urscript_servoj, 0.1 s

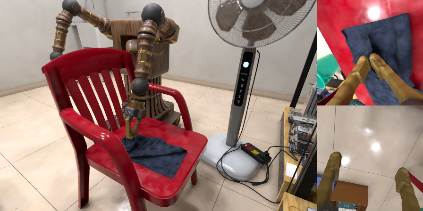R joints 121 1 1 96 -2 -24 2, 475 -239 452, 0 0 -100, 0 100 0, 100. L joints 111 17 -4 85 49 -5 26, 554 368 409, 37 1 -93, -93 -2 -37, 2. Torso joints 18. Camera 987 797 826, -75 -50 -42, -56 83 0
servoj([2.1132, 0.0103, 0.0097, 1.6777, -0.0332, -0.4209, 0.0264]) # right
rq_move(0) # right
servoj([1.9374, 0.2883, -0.0672, 1.4855, 0.8497, -0.0905, 0.4547]) # left
rq_move(251) # left
set_torso([0.018])

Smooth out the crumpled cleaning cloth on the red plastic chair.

servoj([1.9498, 0.2677, -0.0756, 1.4766, 0.7660, -0.1247, 0.3672]) # left
rq_move(255) # left
